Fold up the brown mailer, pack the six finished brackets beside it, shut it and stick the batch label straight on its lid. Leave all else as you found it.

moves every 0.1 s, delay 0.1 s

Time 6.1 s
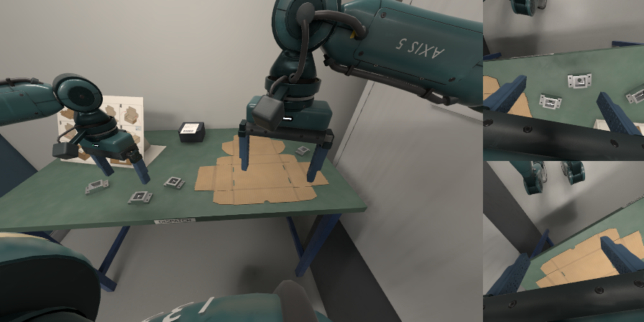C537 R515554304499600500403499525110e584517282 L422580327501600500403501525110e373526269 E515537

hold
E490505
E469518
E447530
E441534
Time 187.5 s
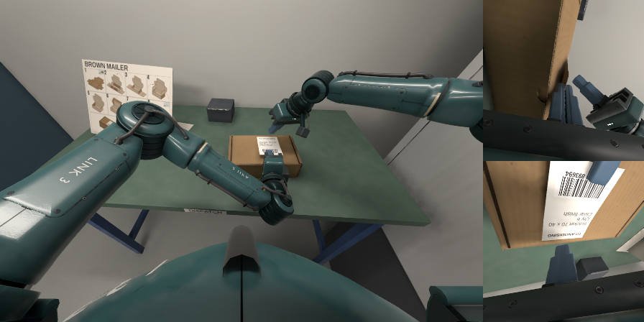C546 R525592367464586537411481458000e598533296 L522594343508518598502402518000e455546307 E500546

R500510500
hold
hold
L500497500500500500513
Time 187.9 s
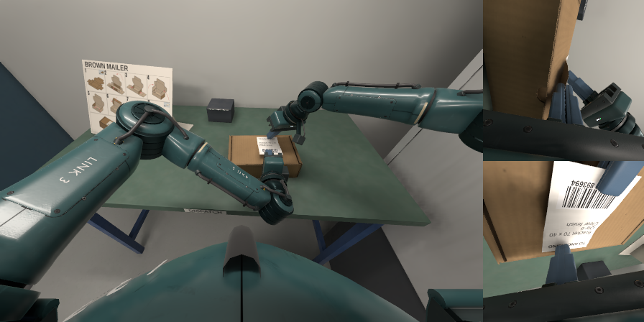C546 R525595367464586537411481459000e598534296 L522594343508518598502402517000e455546308 E500546

L500494500
L500495499
L500498498
L499500490
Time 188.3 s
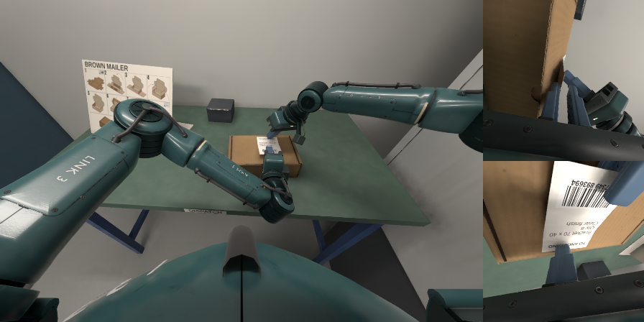C546 R525595367464586537411481459000e598534296 L522592343508517598502402517013e454545308 E500546

L498500481
L498500477
L498501476
L498504477
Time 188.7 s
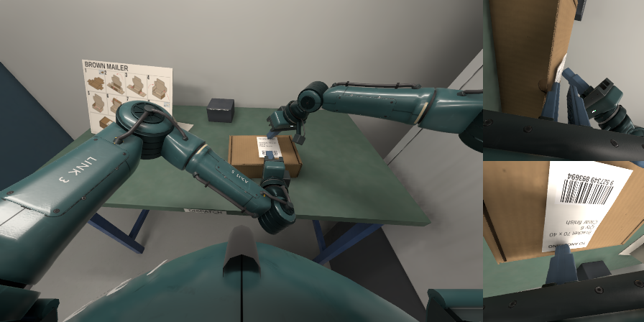C546 R525595367464586537411481459000e598534296 L521592333508518598502402518013e456547307 E500546

L496507480
L494513489
L492519500e500508499
L493515509
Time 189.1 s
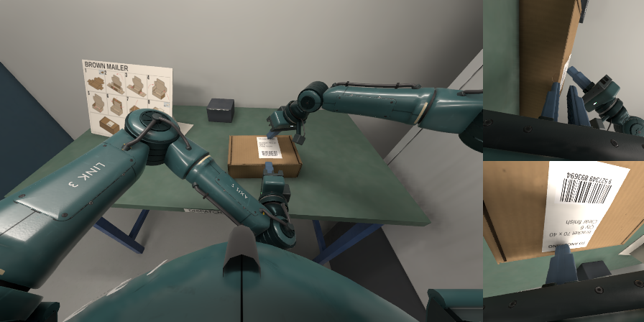C546 R525595367464586537411481459000e598534296 L519596328508518598502402518013e456550307 E500546

L497508513
L499503509
hold
hold
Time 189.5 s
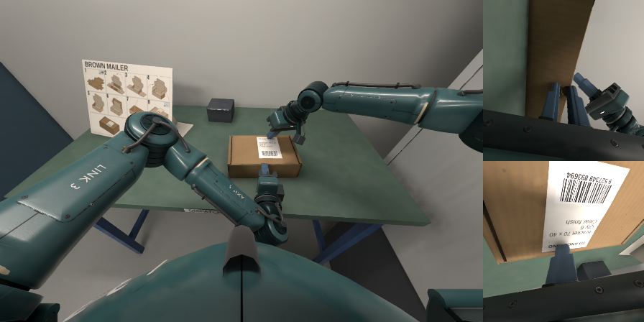C546 R525595367464586537411481459000e598534296 L518599332508517598502402517013e455550307 E500546

hold
hold
L500501501
hold
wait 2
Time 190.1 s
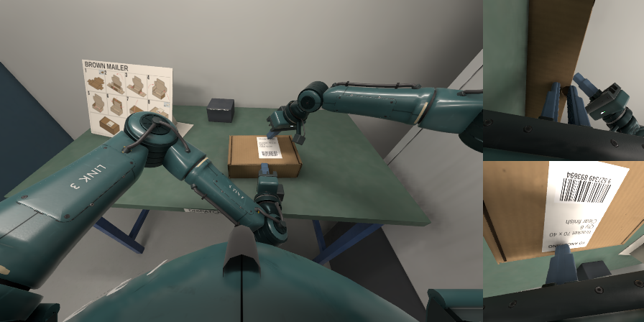C546 R525595367464586537411481459000e598534297 L518599332508517598502402517013e455551307 E500546

R500502499 L500501501
R500503497 L500501502
R501503491499500500500
R501504484
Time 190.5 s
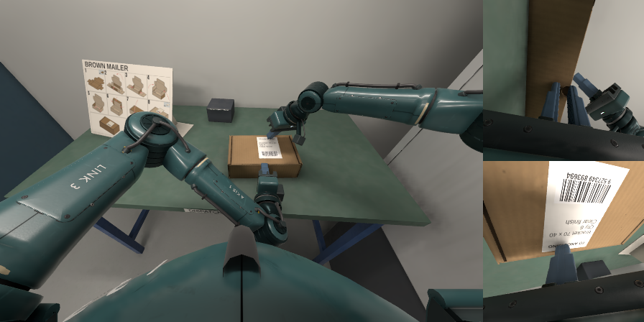C546 R525595366464585538411481458000e599534296 L518599332508517598502402517013e455551307 E500546

R501504481
R500505480
R500505480
R500505479 L500501502
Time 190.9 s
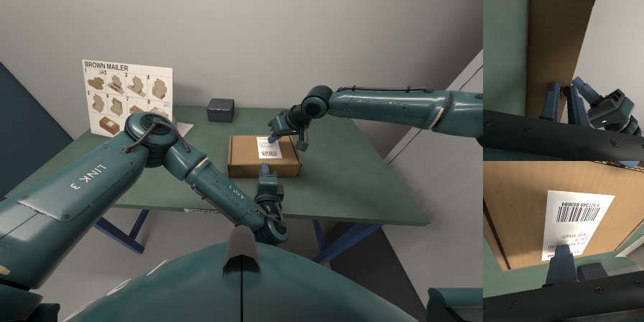C546 R525595359464585538411481459000e603533293 L518599332508517598502402517013e455551307 E500546

R501505479
R501505479e507497494
R501506479e505496495
R500506479
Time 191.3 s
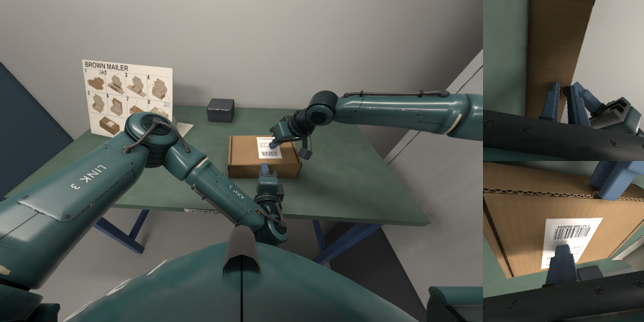C546 R526595352464585539411481459000e606532290 L518600332508517598502401517013e455551307 E500546

R500506479
R500506478
R501505479
R501505481
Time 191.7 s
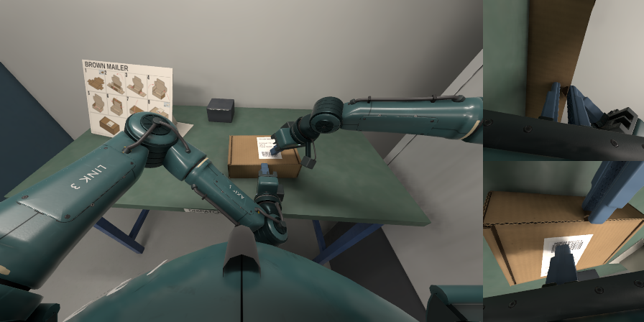C546 R526596344464585538411481458000e609532288 L518600332508517598502402517013e455551307 E500546

R500504488
R500504494
hold
hold
R502493497498500499540 L499496491
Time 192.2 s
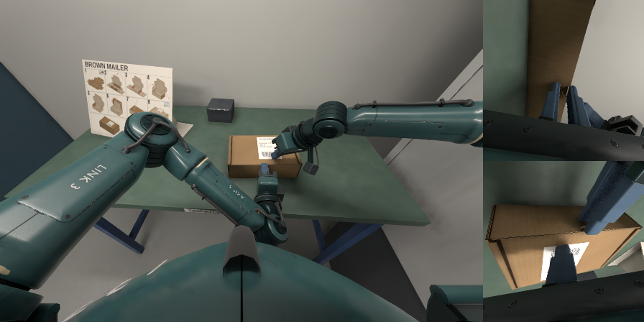C546 R526596342464585538411481458000e610532287 L518600332508517598502402517013e455551307 E500546

R504482497498500499540 L495490482500500500537
R508470504500500500540 L483482482
R514466511500500500540 L469476490e476481505
R519468519 L460473499e465474505
